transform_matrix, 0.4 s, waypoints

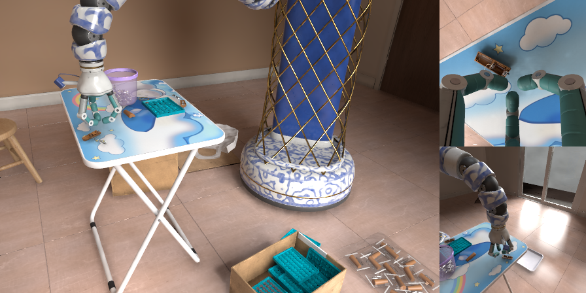R 859 -528 33, 0 0 -100, -98 19 0, 15, tips 0 -16 132, 13 8 133, -13 7 132. Camera 1616 40 445, -85 -24 -47, -29 96 4
matrix: -0.190 -0.982 -0.002 0.859 -0.982 0.190 0.004 -0.528 -0.004 0.002 -1.000 0.033; gripper: 0.015; thumb: 0.000 -0.016 0.132; index: 0.013 0.008 0.133; middle: -0.013 0.007 0.132

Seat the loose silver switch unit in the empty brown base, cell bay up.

matrix: -0.195 -0.981 0.000 0.860 -0.981 0.195 0.003 -0.530 -0.003 0.001 -1.000 0.033; index: 0.014 0.008 0.133
